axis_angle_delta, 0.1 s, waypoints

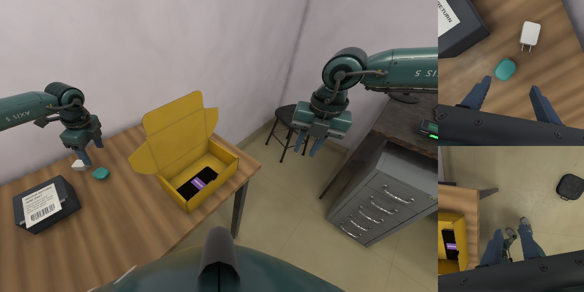R 441 -228 202, 1 0 -100, -42 -91 -1, 28. L 521 423 105, 0 15 -99, 100 -1 0, 68. Base. Head 0 44. Camera 111 0 532, 72 0 -70, 0 -100 0

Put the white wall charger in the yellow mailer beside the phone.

right position: 0.0 0.0 0.0
left position: 2.3 8.5 -0.3; rotation: 0.89 -0.09 -0.46 4.0; gripper: 6.4
base: 0.0 0.0 0.0
head: -0.7 -0.2
